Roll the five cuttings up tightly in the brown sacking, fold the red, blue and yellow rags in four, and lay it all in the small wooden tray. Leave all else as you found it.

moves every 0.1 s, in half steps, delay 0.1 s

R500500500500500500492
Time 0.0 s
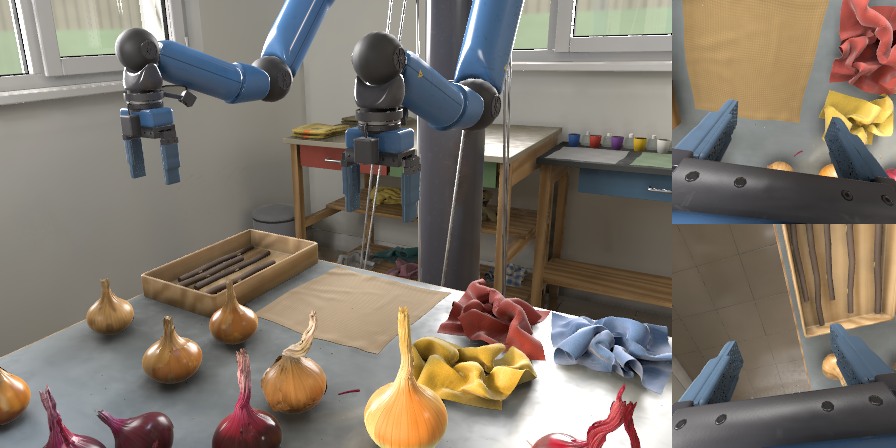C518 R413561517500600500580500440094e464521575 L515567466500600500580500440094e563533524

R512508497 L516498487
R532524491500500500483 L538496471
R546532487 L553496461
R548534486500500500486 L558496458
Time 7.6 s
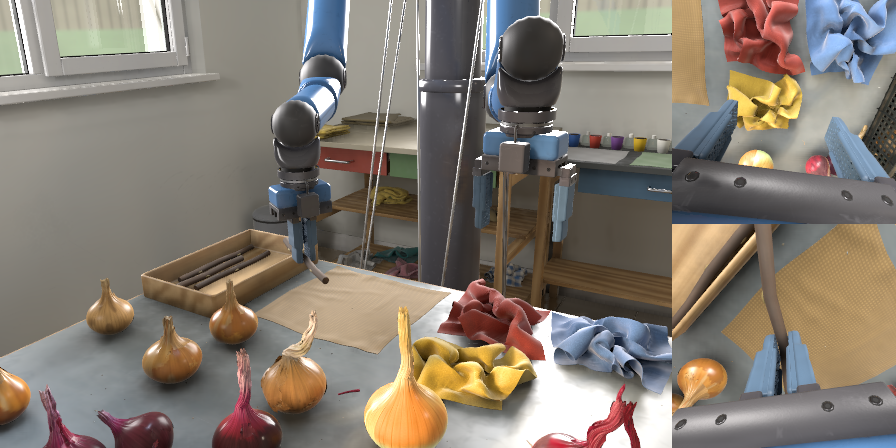C518 R484592483500600500590500545012e493520561 L559564432500600500580500440094e576527507

R536514474498468501500
R534516476500468500500
R529518479499468498500
R526520481499468498500
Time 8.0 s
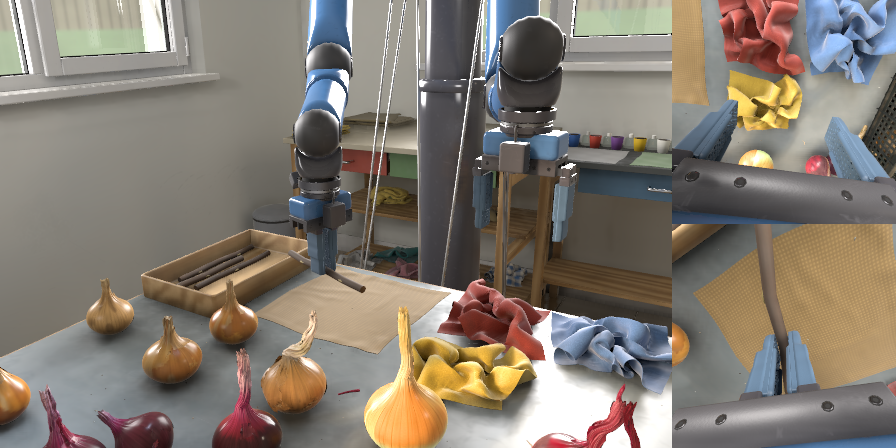C518 R492595477500600500576500565012e497514554 L559564432500600500580500440094e576527507

R519520485500468500500
R514520489500472500500
R508514497500482500500
R503504501
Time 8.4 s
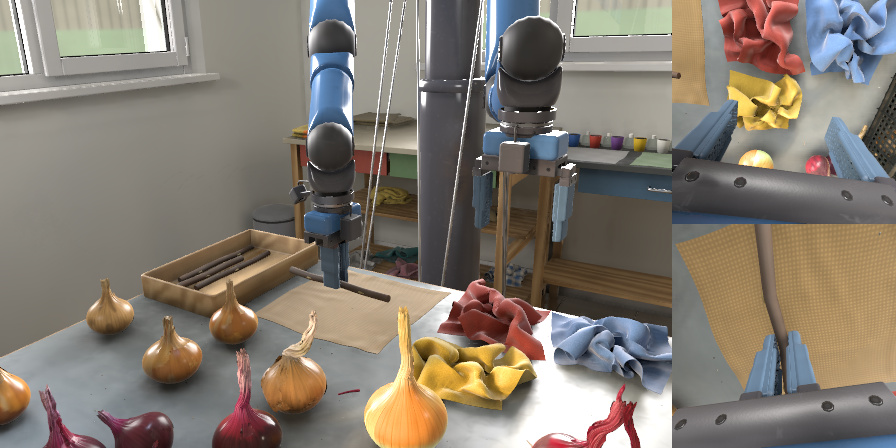C518 R497600474500600500558500582012e498501543 L559564432500600500580500440094e576527507

hold
hold
hold
hold
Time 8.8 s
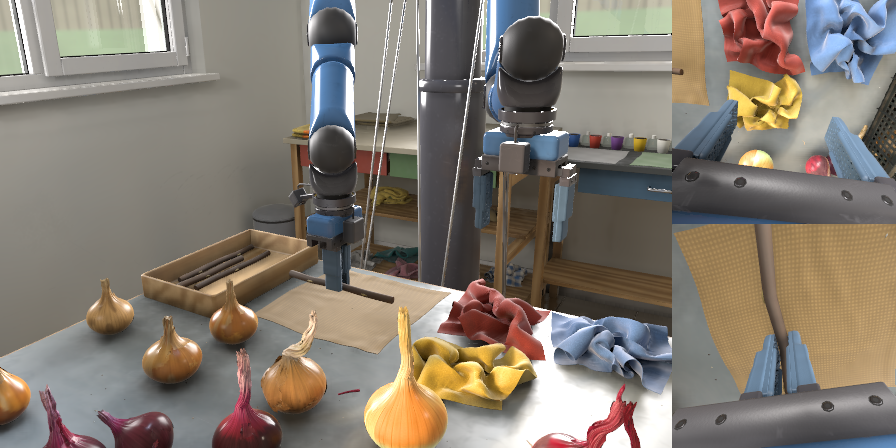C518 R497600474500600500555500583012e498499542 L559564432500600500580500440094e576527507

Re501510509
R499500503500500500500e499524517 L498500501 B500501500
R494500506e498532523 L494498506 B500503500
R491500508 L491498508 B500506500
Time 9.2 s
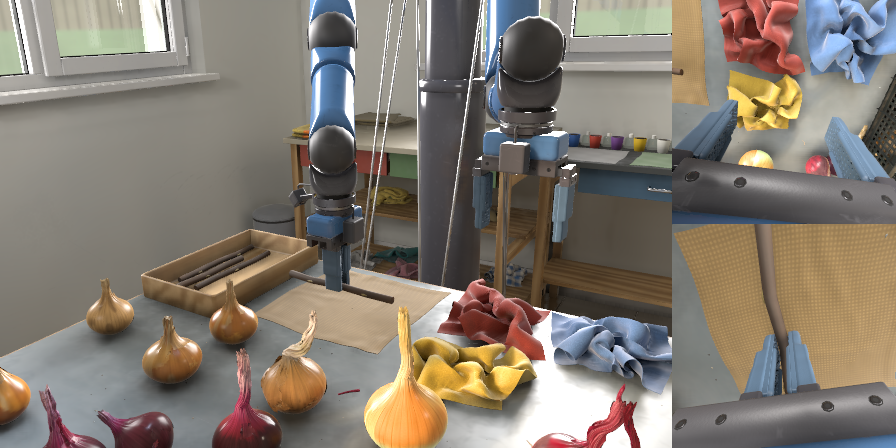C518 R497601474500600500555500583012e499502543 L559564432500600500580500440094e576527507

R488500510 L488500510 B500508500
R486500511 L486500511 B500510500
R483500514 L484500513 B500511500
R479500516 L481500515 B500513500
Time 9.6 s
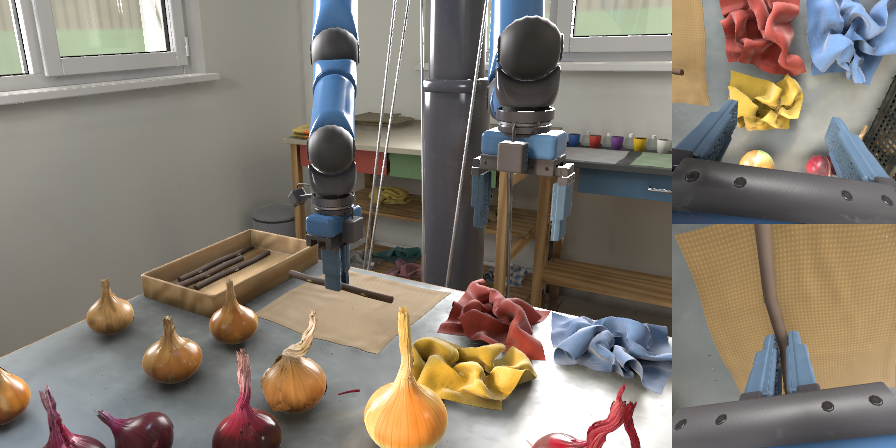C518 R497601474500600500555500583012e500509547 L558564433500600500580500440094e577528507

R478500517 L478500517 B500514500
R479500519 L477500520 B500515500
R477500520 L477500520 B500515500
R476500518 L477498520 B500515500
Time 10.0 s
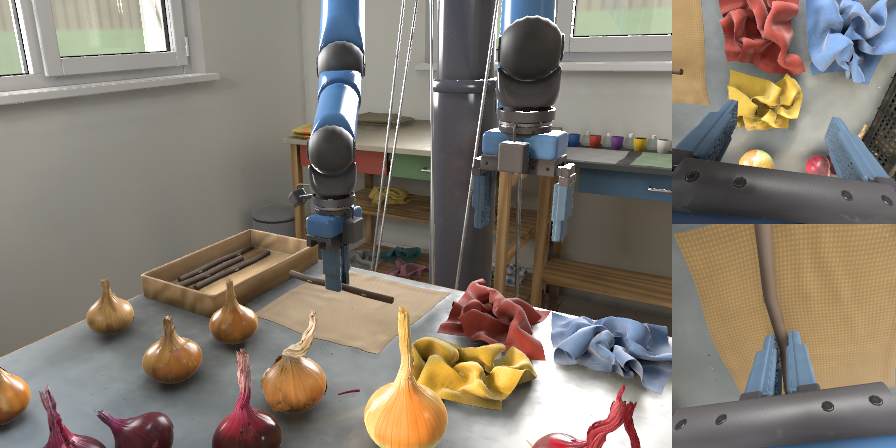C518 R497601474500600500555500583012e503515549 L559564432500600500580500440094e581529505

R478500517 L478498517 B500514500
R479500519 L478500517 B500514500
R478498517 L479500519 B500513499
R481498515 L482500516 B500512499
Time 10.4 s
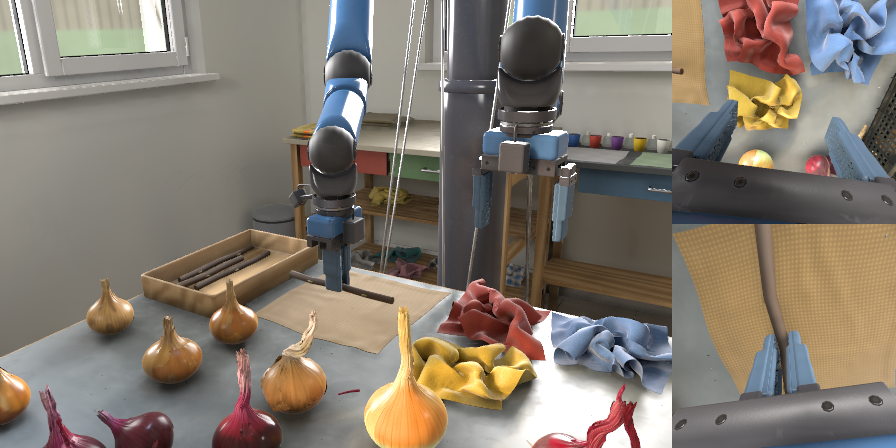C518 R497601474500600500556500583012e506519550 L559564432500600500580500440094e585530504

R484500513 L484500513 B500510500
R488500510 L487498509 B500508501
R491500508 L490498507 B500506500
R494498506 L492500505 B500504500
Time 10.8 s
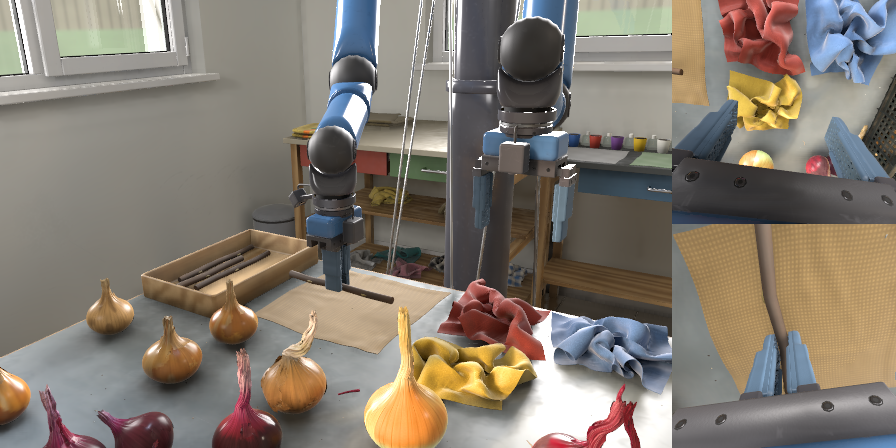C518 R497601474500600500556500583012e508522551 L559564432500600500580500439094e587531502

R495498503
hold
hold
hold
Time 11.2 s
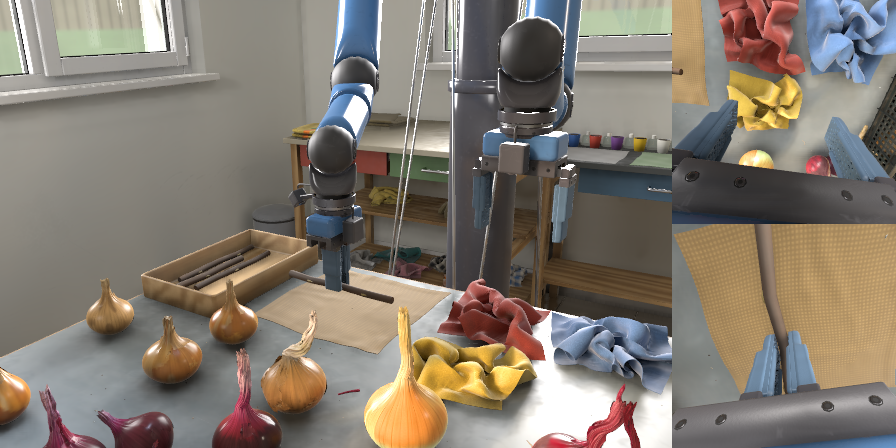C518 R497601474500600500556500583012e509522551 L559564432500600500580500439094e588531502

hold
hold
R500498500 L500502500
Re499510503 L500508500e500508500
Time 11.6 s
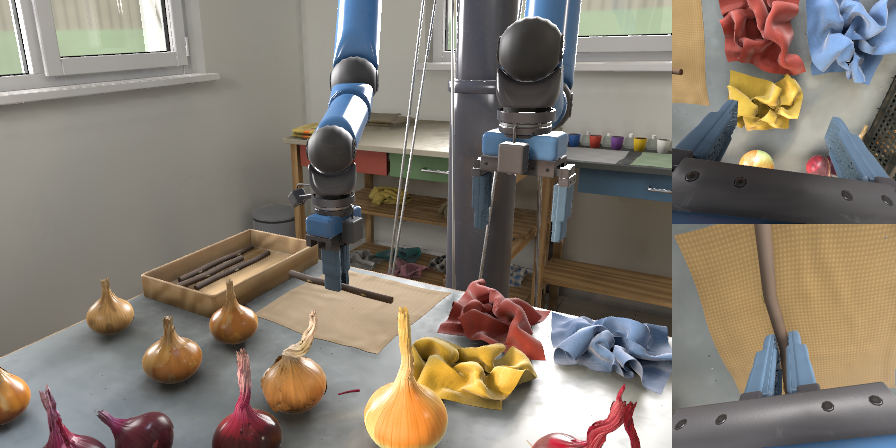C518 R497601474500600500556500583012e509522551 L559564432500600500580500439094e588531502

Re502524506 L501516502e500518500
Re502532506 L501524502e500528500
Re502536506 L500528500e500530500
Re502536506 L500530500e499530498
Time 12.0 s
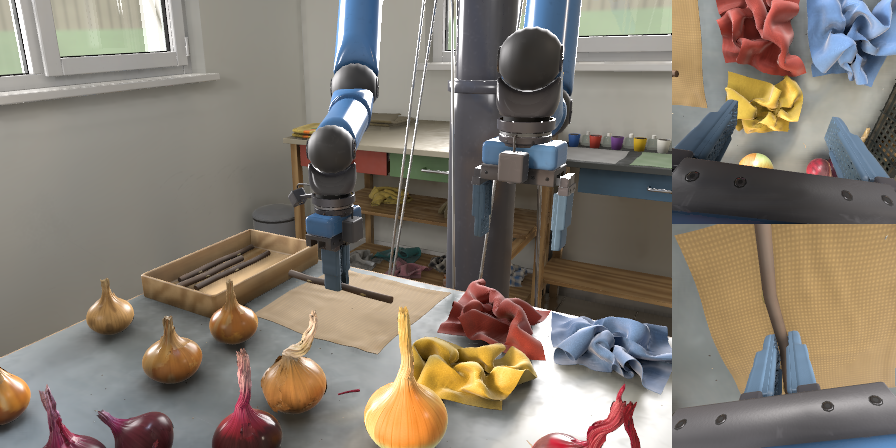C518 R497600474500600500556500583012e509526552 L559568432500600500580500439094e588534502

Re500532504 L500526500e499528498
R500500500e501522502 L500518500e500520500
Re500510500 L500510500e500510500
hold
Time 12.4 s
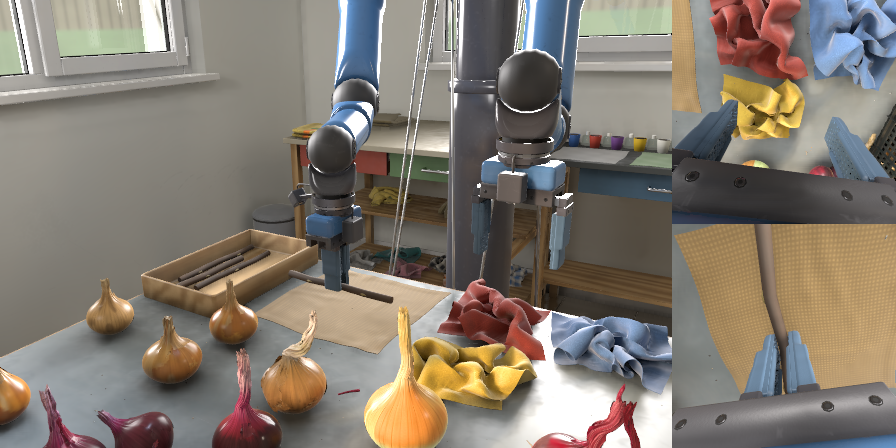C518 R497601474500600500556500583012e509533553 L559574432500600500580500439094e588540502

hold
hold
R502502499
R503518498
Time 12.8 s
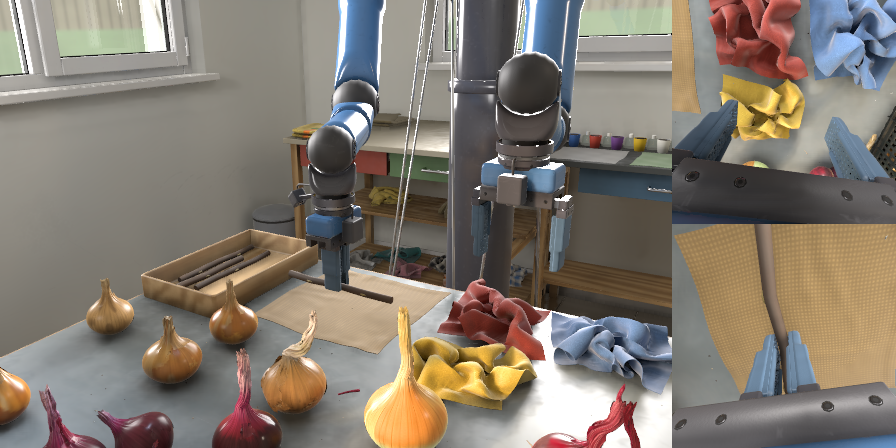C518 R497601474500600500556500583012e509533553 L559574432500600500580500439094e588541502

R505534497
R505542497
R505540497
R503522498
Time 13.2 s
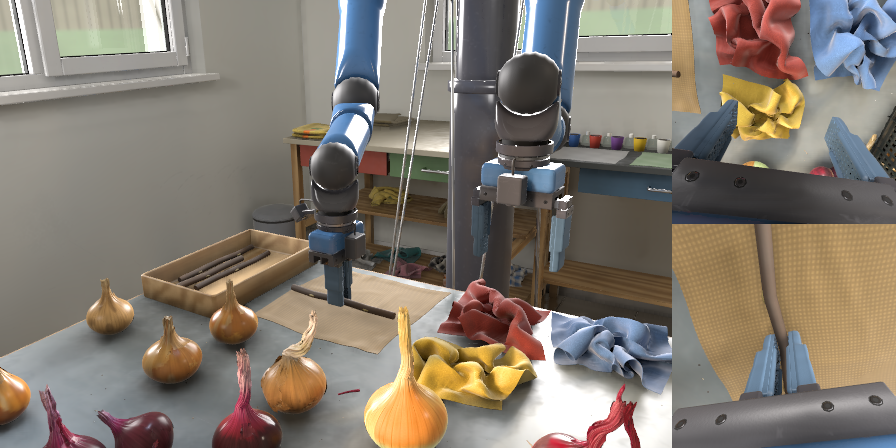C518 R498608474500600500556500583012e509532551 L559574432500600500580500439094e588541502

hold
R500500500
hold
hold
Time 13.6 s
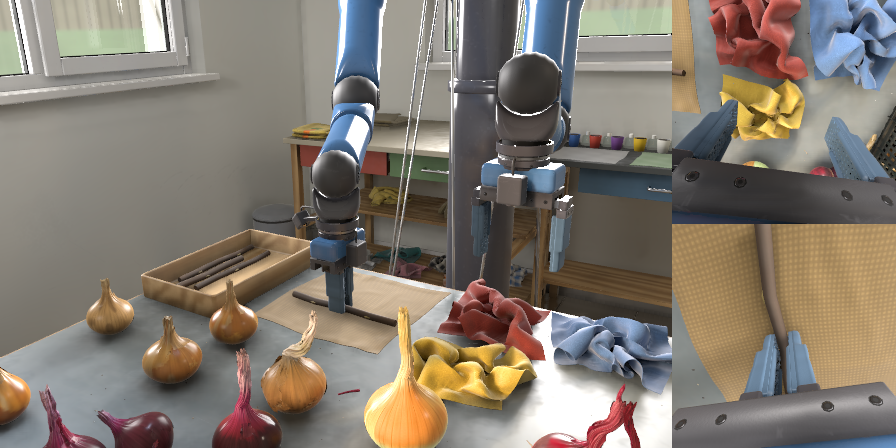C518 R498610473500600500556500583012e509531550 L559574432500600500580500439094e588541502

R500498500500500500510
hold
hold
hold
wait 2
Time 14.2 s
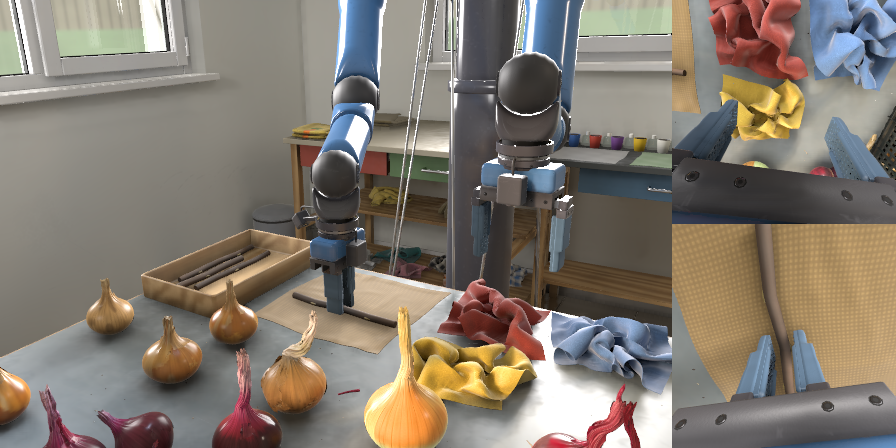C518 R498610473500600500556500583022e509531550 L559574432500600500580500439094e588541502

hold
hold
R501478502
R499456503
R499454503
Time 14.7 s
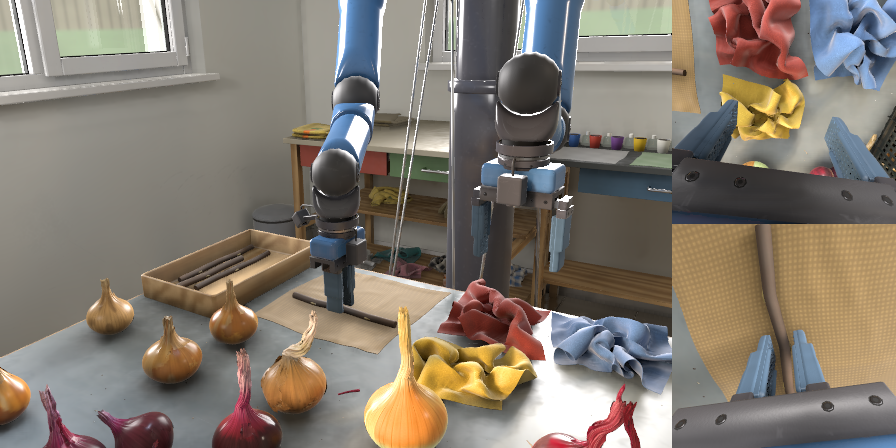C518 R498608473500600500556500583022e509532550 L559574432500600500580500439094e588541502

R496462505500502500500
R493470507500514500500
R488476510500528500500
R480480520500534500500
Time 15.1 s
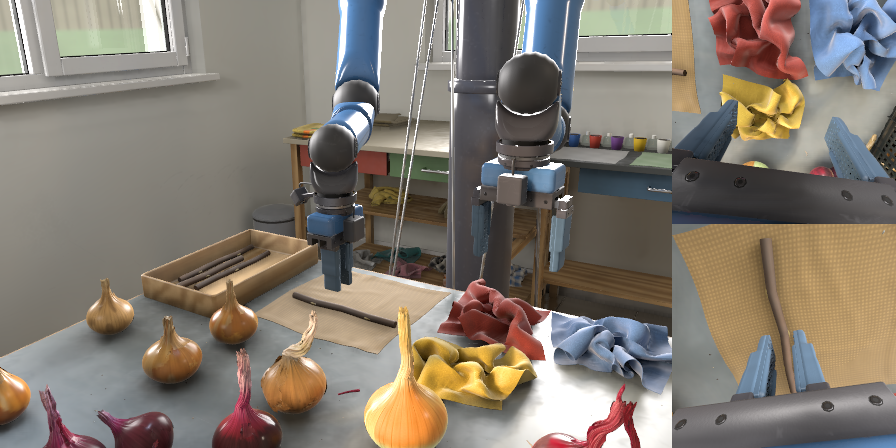C518 R497599474500600500559500580022e509534553 L559574432500600500580500439094e588541502

R472482527500534500500
R466482532500534500500
R461484535502534499500
R456486538502534499500
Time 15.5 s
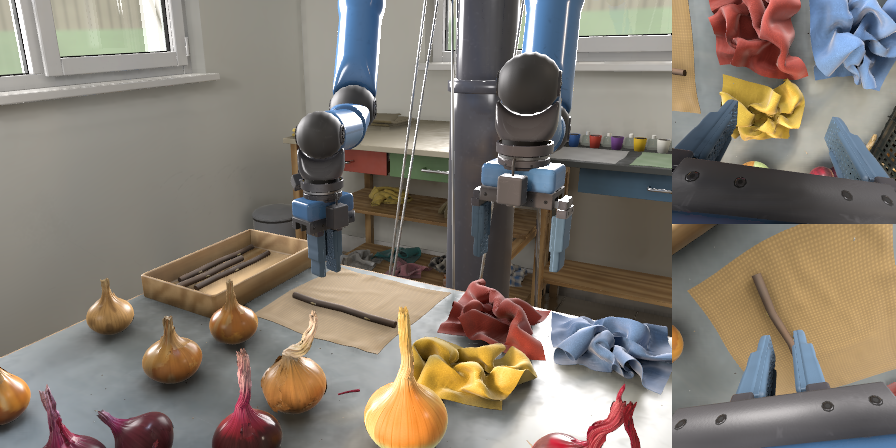C518 R491595480500600499578500562022e508537558 L559574432500600500580500439094e588541502

R453488542501534502500
R453490542501534502500
R453492542500532500500
R454494539500532500500
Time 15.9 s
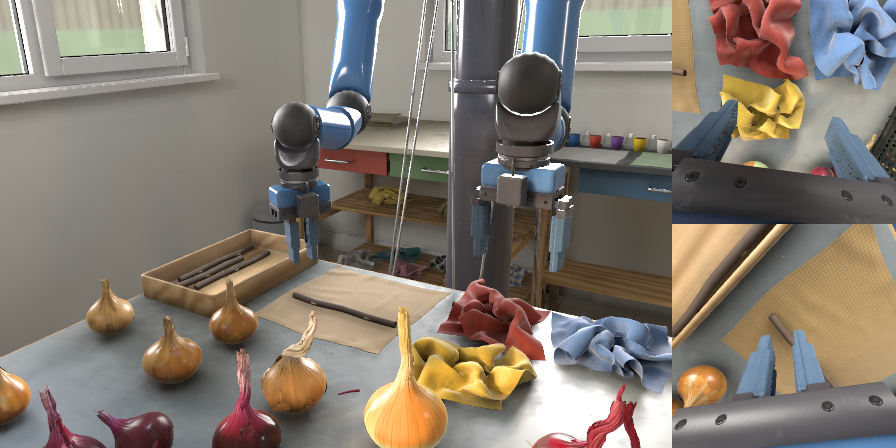C518 R481592489500600500592500539022e505540565 L559574432500600500580500439094e588541502

R458498539500534500500
R460500538500534500500
R458502539500534500500
R454502539501534502500
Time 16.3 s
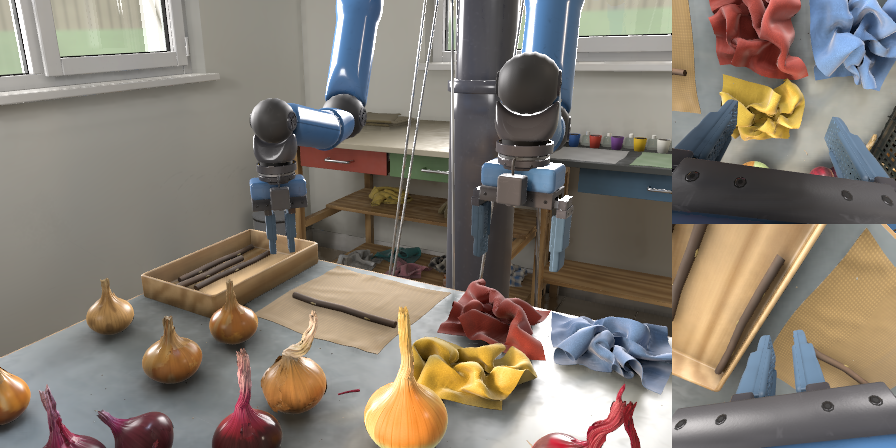C518 R471592497500600500599500514022e503542570 L559574432500600500580500439094e588541502

R452504543503534501500
R452506543500534500500
R452508543500534500500
R453510542500534500500
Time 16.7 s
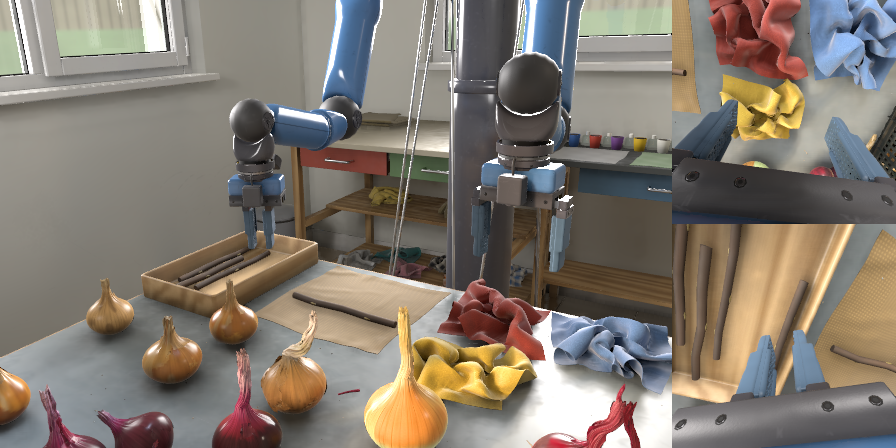C518 R461593506500600500599500488022e500544575 L559574432500600500580500439094e588541502

R457510540500534500500
R462512534500534500500
R468512528501534502503
R476514522501532502500
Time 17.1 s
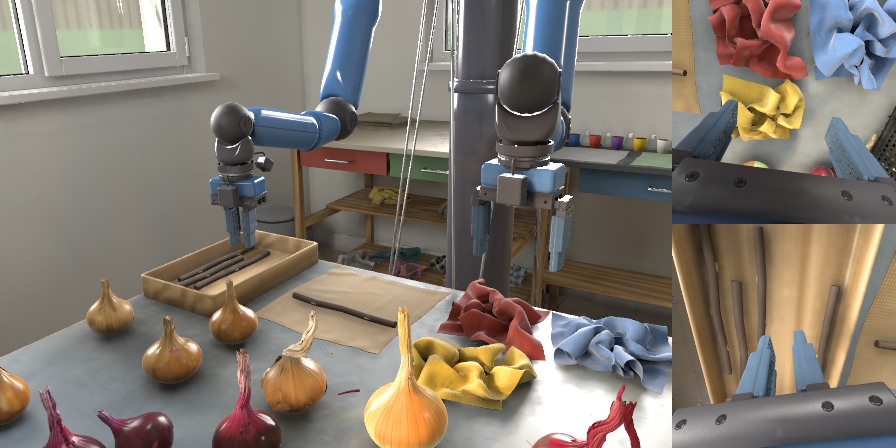C518 R451595515500600500592500462022e498544579 L559574432500600500580500439094e588541502

R482516516500530500500
R489518509500520500500
R494522506
R498530504
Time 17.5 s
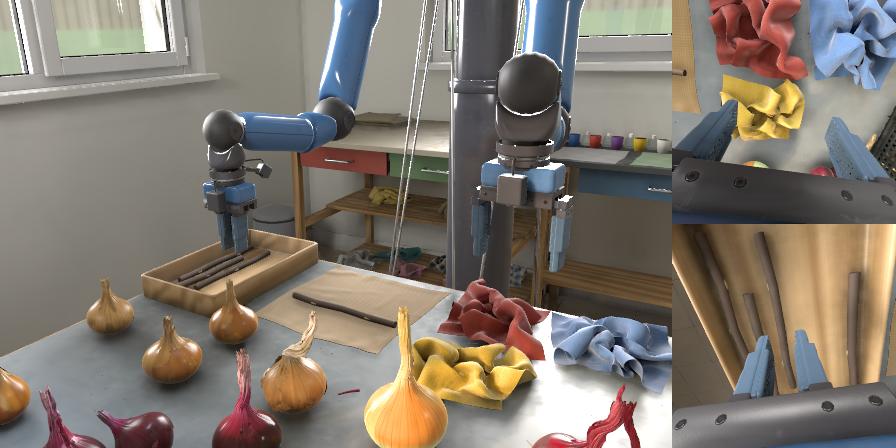C518 R447599518500600500582500443025e497545580 L559574432500600500580500439094e588541502

R497534502
R498538501
R499538503
R501524502
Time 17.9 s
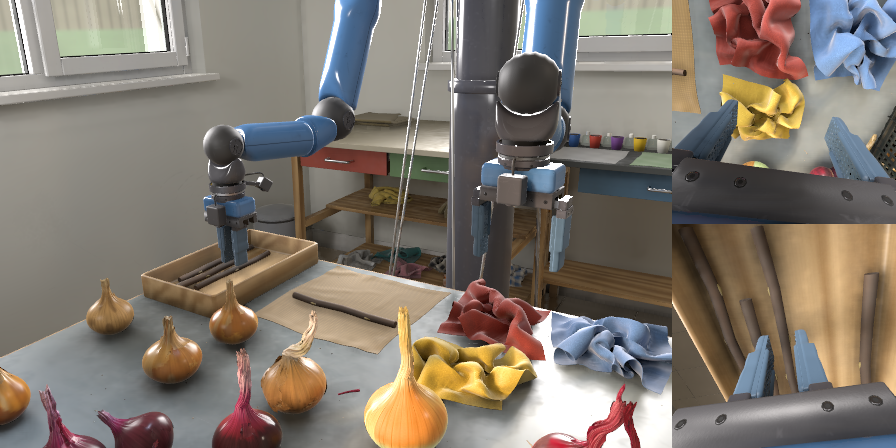C518 R446606519500600500582500443025e497545580 L559574432500600500580500439094e588541502

hold
R500500500
hold
R500498500500500500497
R500498500
hold
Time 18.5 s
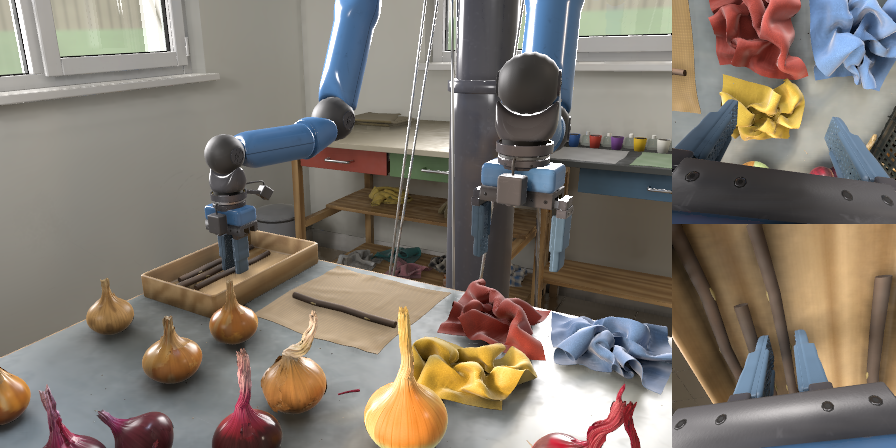C518 R446610519500600500582500443025e497545580 L559574432500600500580500439094e588541502

hold
R500500500500500500497
hold
R500500500500500500497
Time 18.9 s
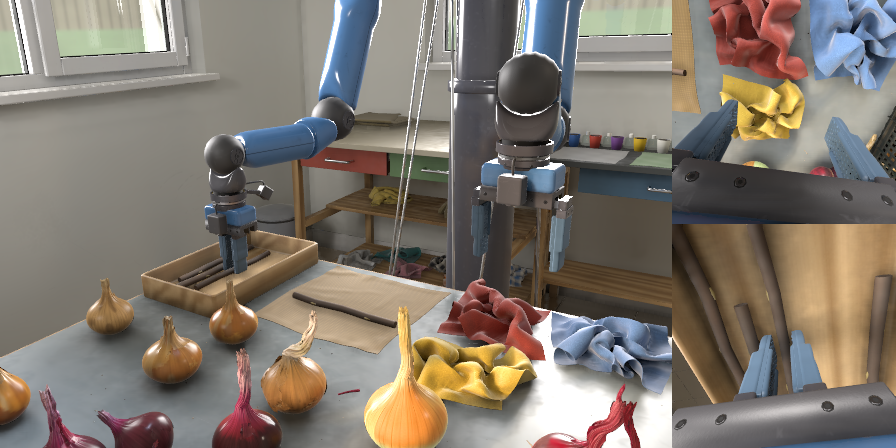C518 R446610519500600500582500443019e497545580 L559574432500600500580500439094e588541502

hold
R500498500500500500497
hold
R500500500500500500497
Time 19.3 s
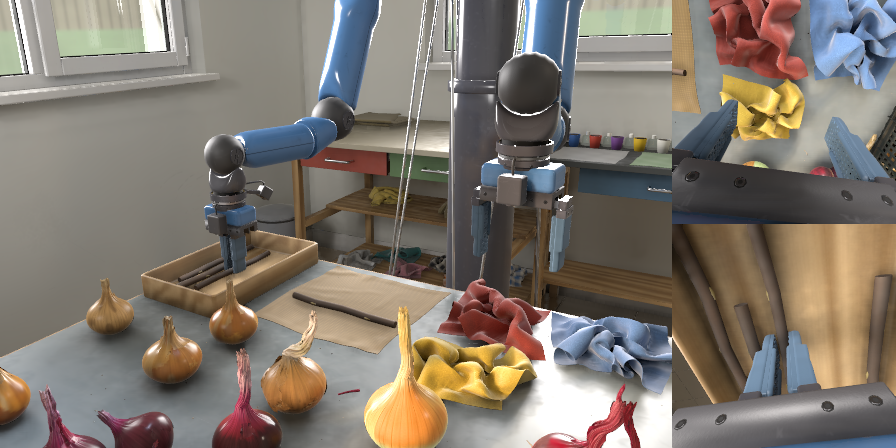C518 R446610519500600500582500443013e497545580 L559574432500600500580500439094e588541502

hold
R501500502500500500497
hold
R500500500
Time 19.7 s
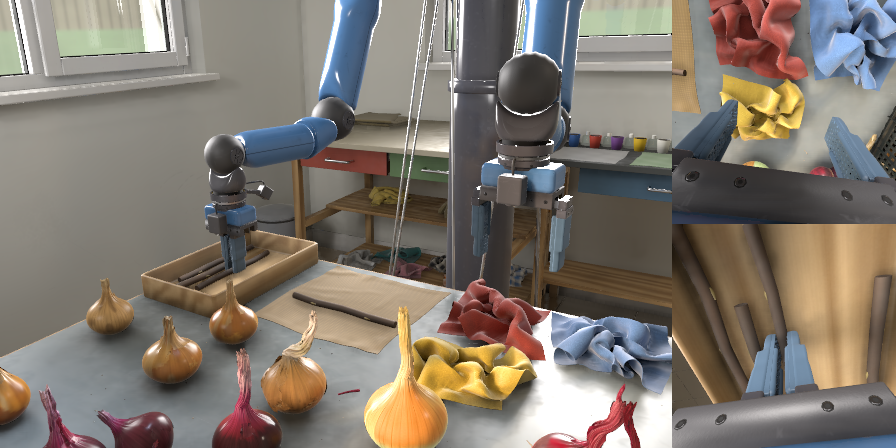C518 R446610519500600500582500443010e497545580 L559574432500600500580500439094e588541502

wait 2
R500466500
R502432499
R502432499
R504448500500498500500
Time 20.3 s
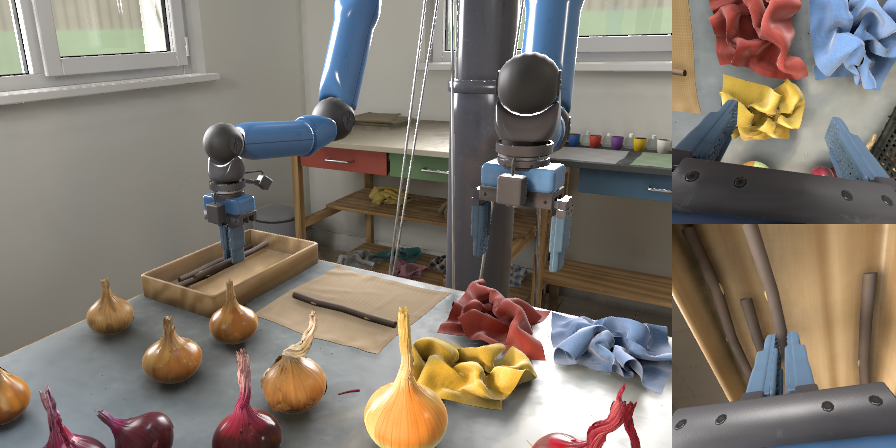C518 R446602519500600500582500443010e497545581 L559574432500600500580500439094e588541502

R508466495500484500500
R514482489502472499500
R525488479500466500500
R535490473500466500500
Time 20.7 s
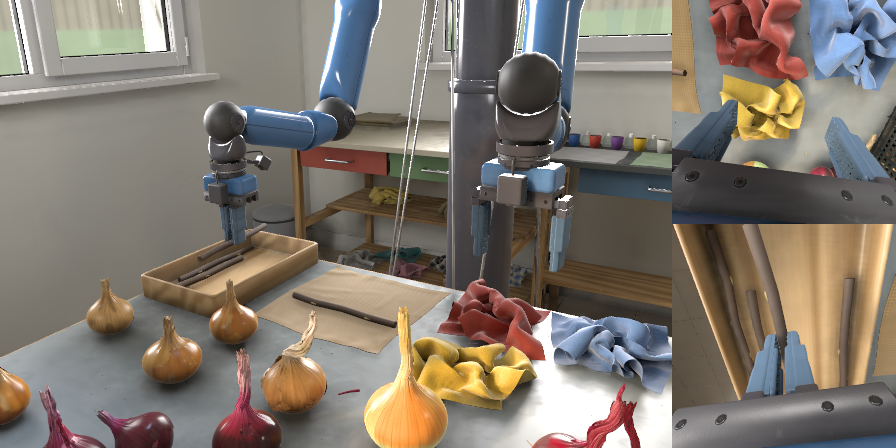C518 R448594518500600500588500453010e497544580 L559574432500600500580500439094e588541502

R543492470500466500500
R548492464500466500500
R553492461500466500500
R555494460499466498500
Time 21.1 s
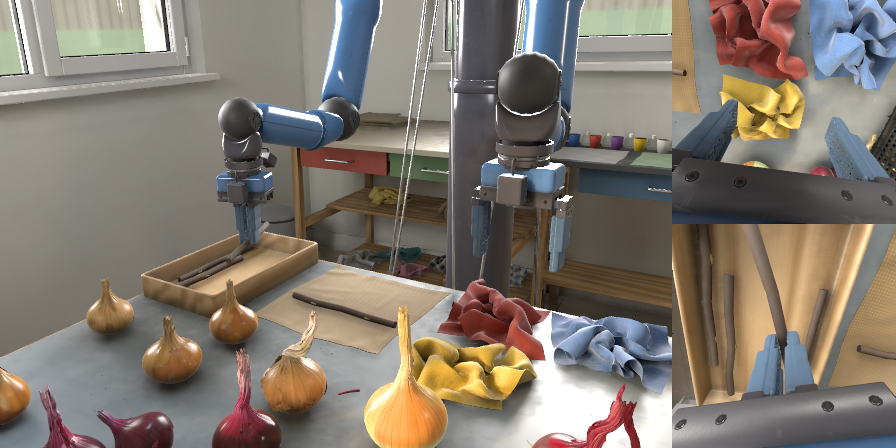C518 R457592511500600500597501478010e500544578 L559574432500600500580500439094e588541502

R554496458499466498500
R554496458500466500500
R552496462500466500500
R548498464500466500500
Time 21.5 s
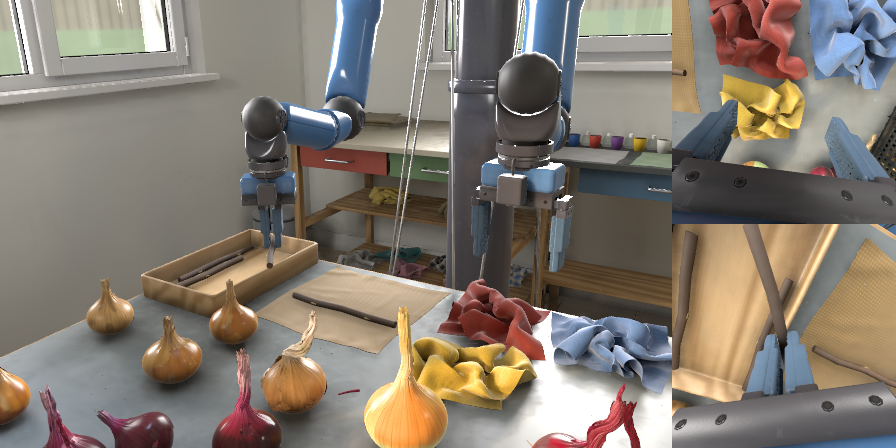C518 R471591501500600500600500508010e504543572 L559574432500600500580500439094e588541502

R545500466500468500500
R543502467499468498500
R546506468499468498500
R547508465500468500500
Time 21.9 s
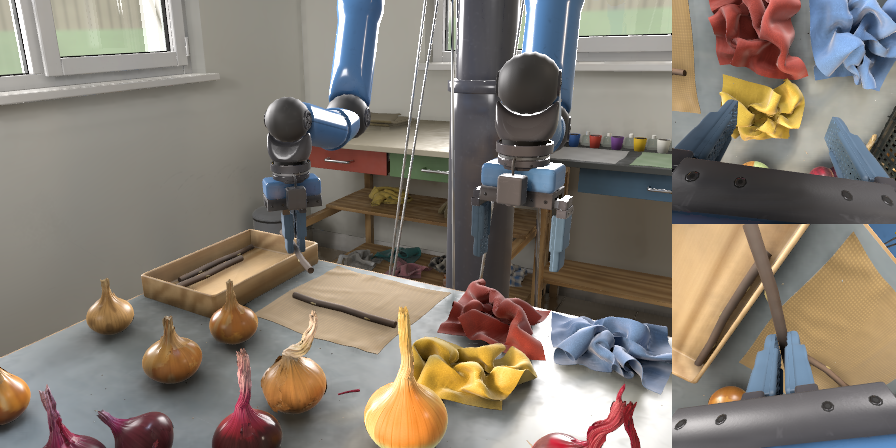C518 R480591494500600500596500530010e505542569 L559574432500600500580500439094e588541502

R547510465500468500500
R545512466500468500500
R542514468499470498500
R541516471499470498500
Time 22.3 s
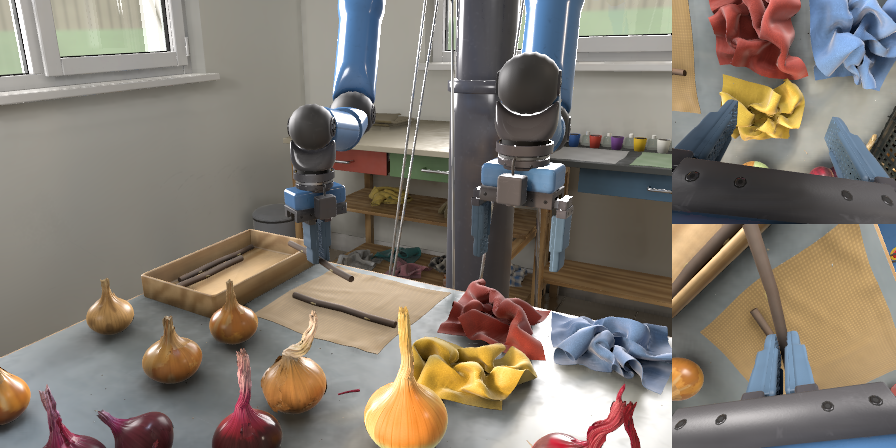C518 R490594486500600501585500552010e508540564 L559574432500600500580500439094e588541502

R536518474498468501500
R531520478498468501500
R522522483499468498500
R516522487499470498500
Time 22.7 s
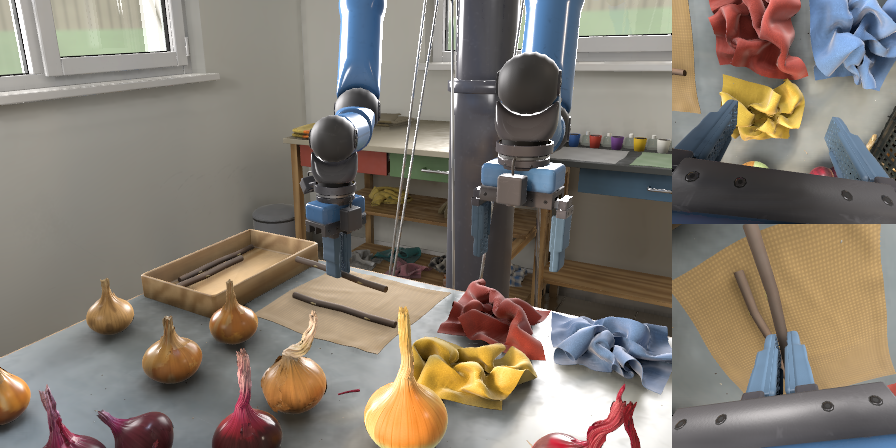C518 R498598481500600500570500571010e511538560 L559574432500600500580500439094e588541502

R512526492500482500500
R507532496
R502538496
R502538499
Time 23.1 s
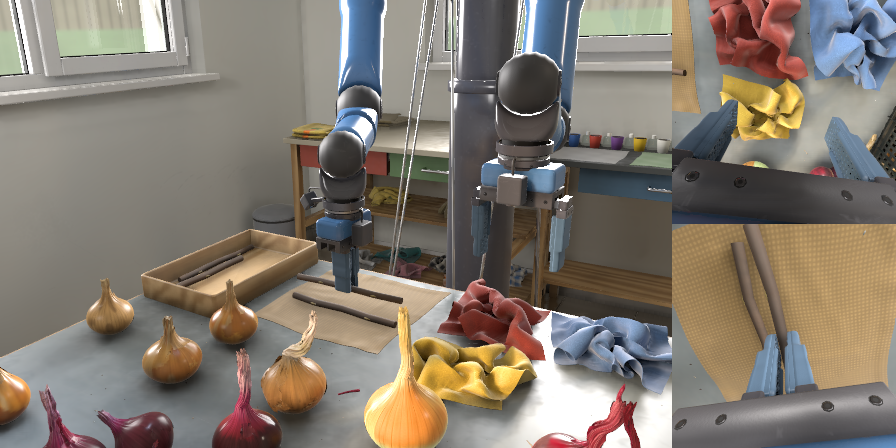C518 R501604479500600500559500581010e511536557 L559574432500600500580500439094e588541502

R502524499
R500508500
hold
hold
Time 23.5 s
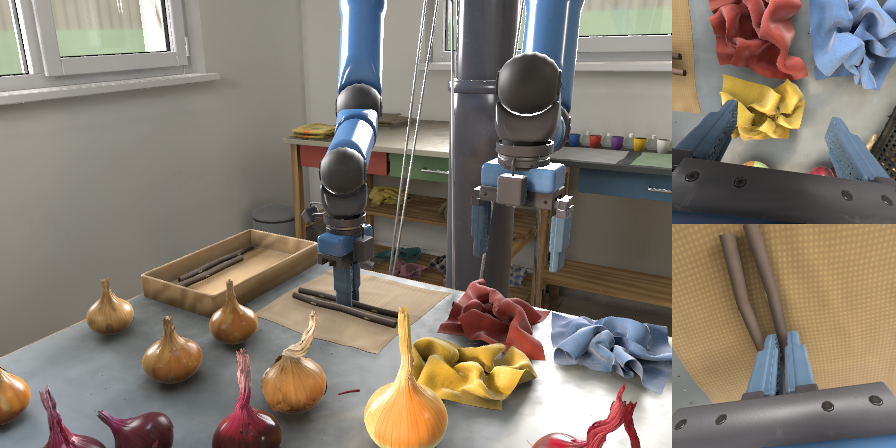C518 R501610478500600500559500581010e511536556 L559574432500600500580500439094e588541502

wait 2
R501498502500500500508
hold
R500500500
hold
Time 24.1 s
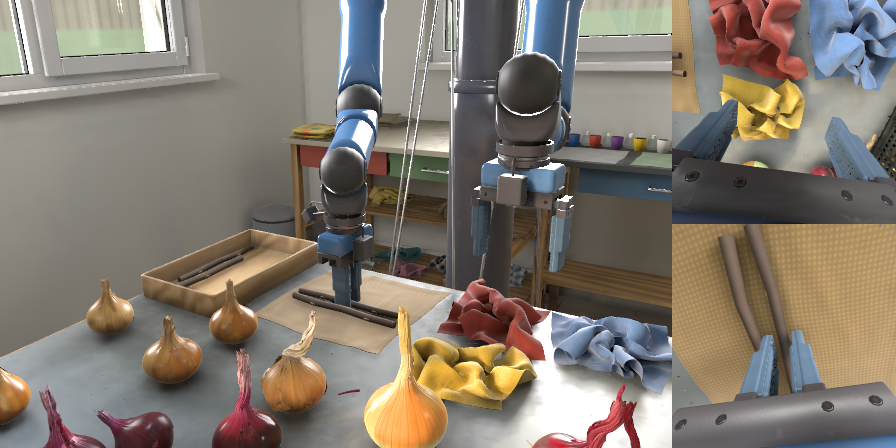C518 R501610478500600500559500581018e511536556 L559574432500600500580500439094e588541502

hold
hold
R500480500
R498460501
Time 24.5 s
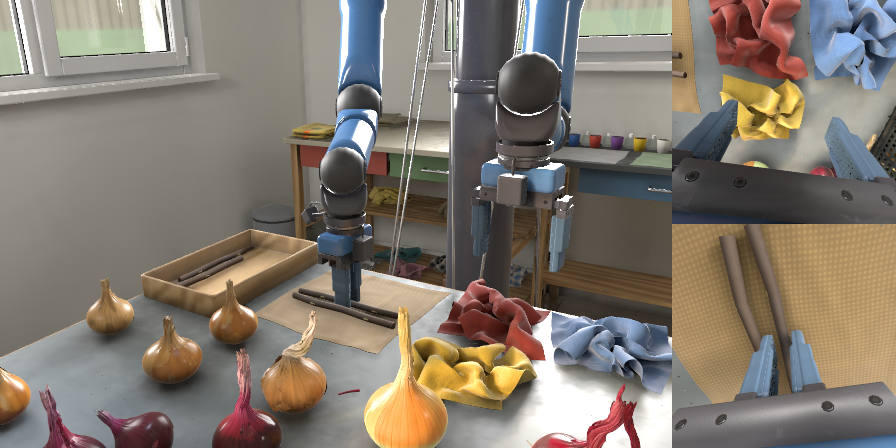C518 R501609478500600500559500581018e511536556 L559574432500600500580500439094e588541502

R498458501
R498464504500502500500
R492470505500514500500
R484474508500526500500
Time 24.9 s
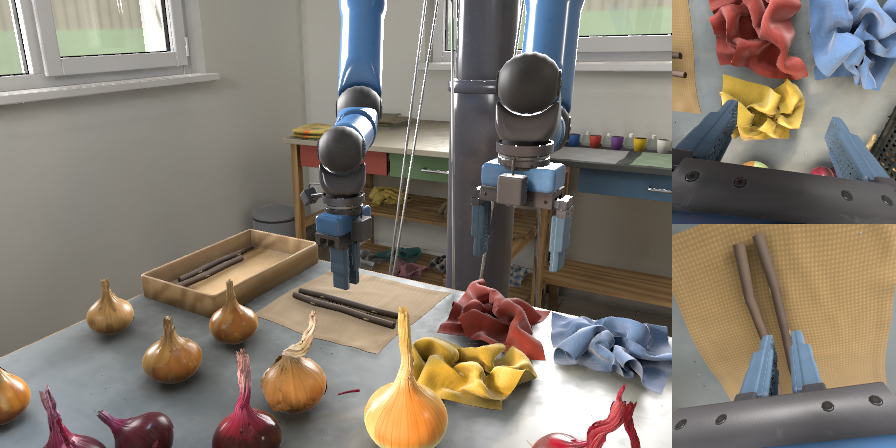C518 R501601479500600500561500579018e511537558 L559574432500600500580500439094e588541502

R472478516500532500500
R461480520500532500500
R451480524500532500500
R446480527500532500500
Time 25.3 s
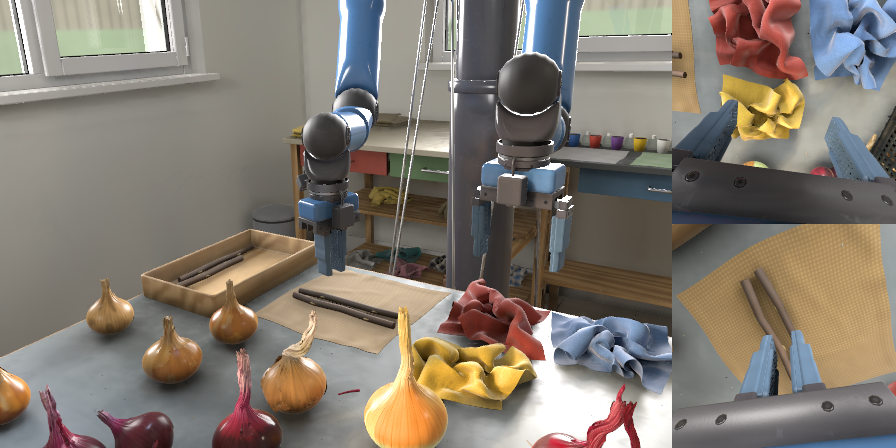C518 R493596482500600500578500563018e509538561 L559574432500600500580500439094e588541502

R440484529500532500500
R437486531503532501500
R435488532503532501500
R435490532500532500500
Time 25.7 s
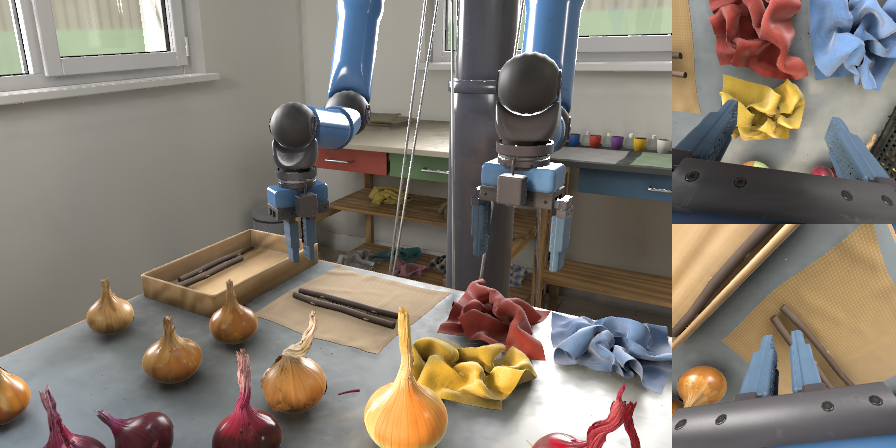C518 R480592489500600500591500541018e505540564 L559574432500600500580500439094e588541502

R439492530500532500500
R441496531500532500500
R443498530500532500500
R443500530501534502500
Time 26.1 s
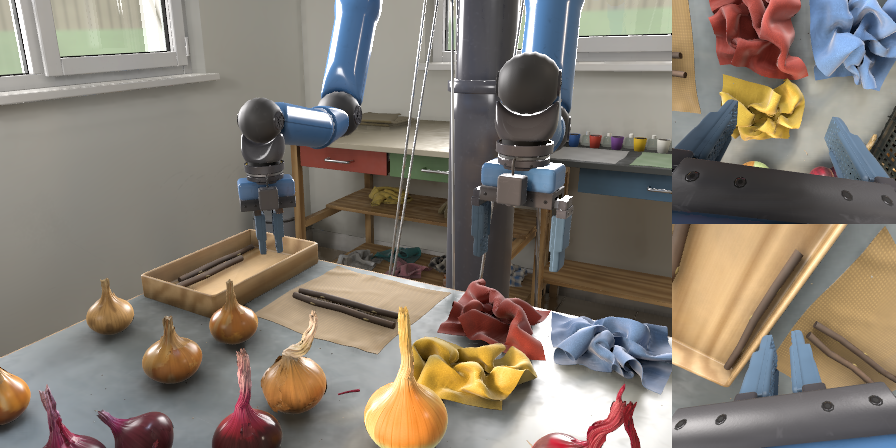C518 R466591496500600500598500517018e500540567 L559574432500600500580500439094e588541502

R439502530501534502500
R437504531500534500503
R435506532500534500500
R435506532501534502500
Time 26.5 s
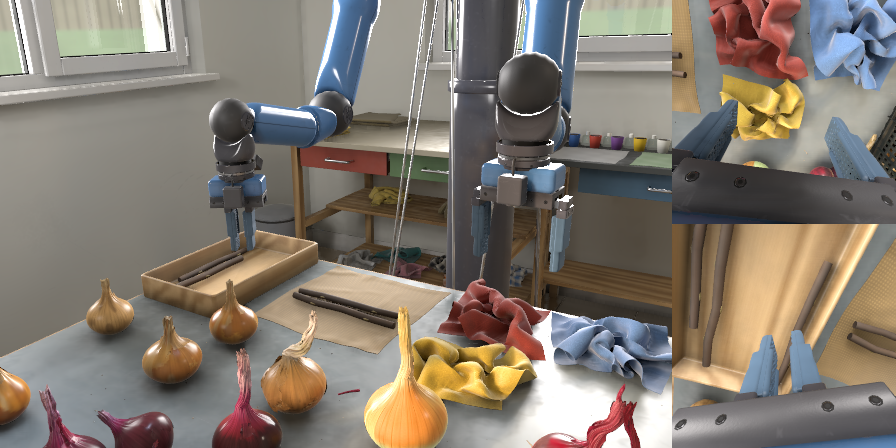C518 R452592502500600500600500491018e496540569 L559574432500600500580500439094e588541502

R439508530501532502500
R442508528500532500500
R450510525500534500500
R459510522500534500500
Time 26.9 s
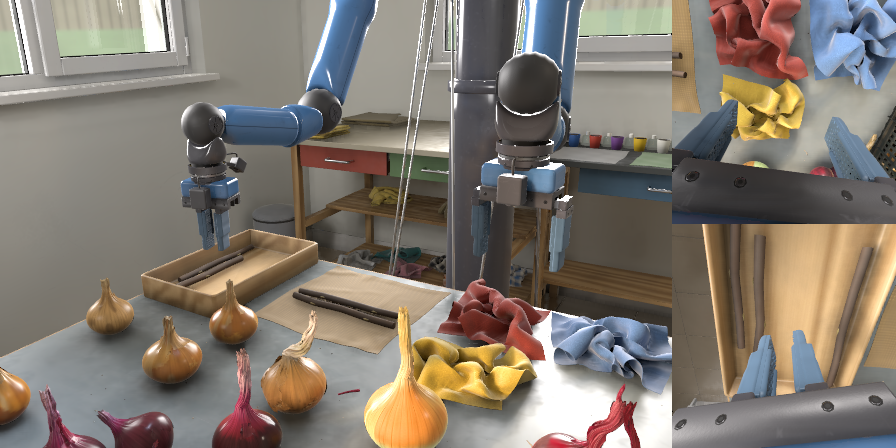C518 R439594509500600500594500466021e490539570 L559574432500600500580500439094e588541502

R470512517500534500500
R480514510501532502503
R489518505501520502500
R497522502 L500498500
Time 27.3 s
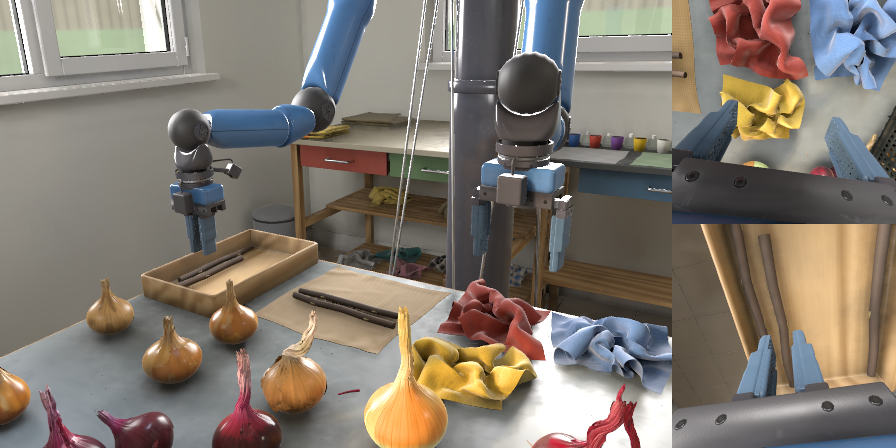C518 R433597512500600501583500444021e487538571 L559574432500600500580500439094e588541502

R501532502
R500540500
R498544501
R498542501
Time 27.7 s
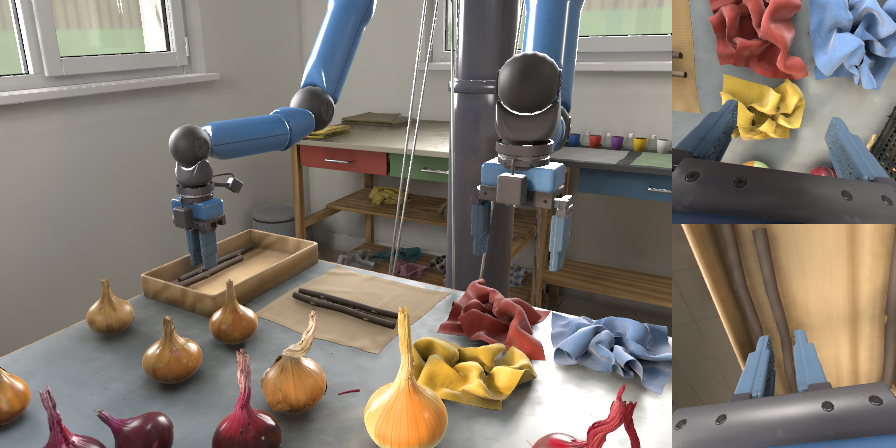C518 R432605512500600501582500443024e486537570 L559574432500600500580500439094e588541502

R501526502
hold
hold
hold
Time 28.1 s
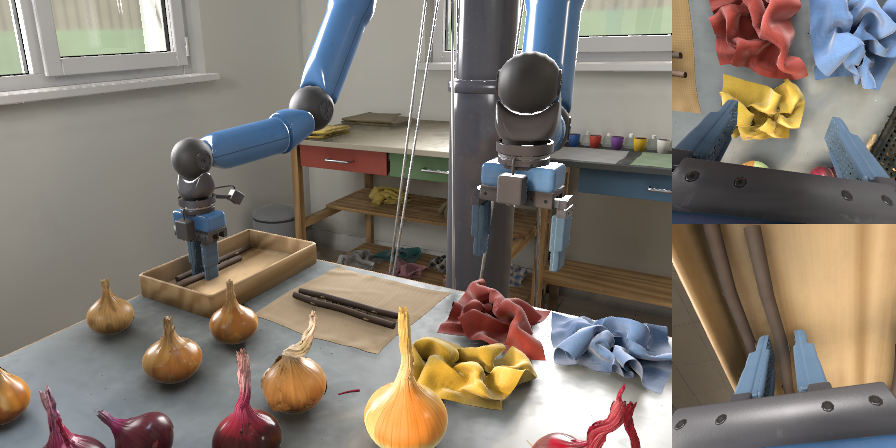C518 R433610512500600501582500443024e486537570 L559574432500600500580500439094e588541502

R500500500
hold
hold
R500498500498500501497
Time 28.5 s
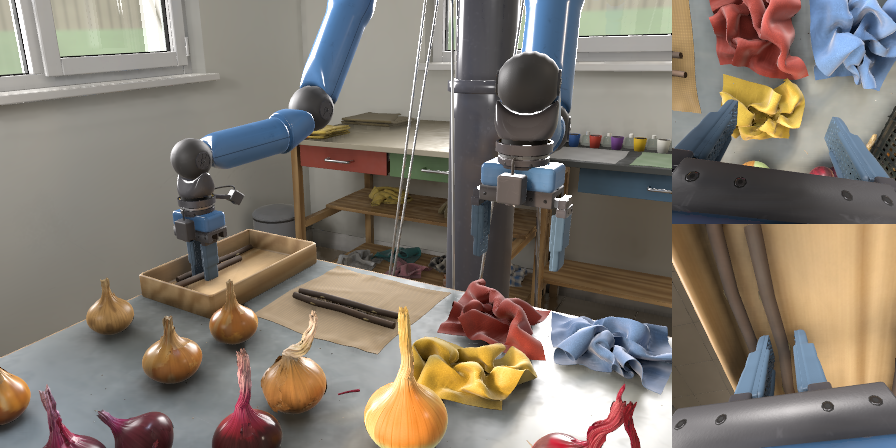C518 R432610512500600501582500443024e486537570 L559574432500600500580500439094e588541502

hold
hold
R500500500500500500497
hold
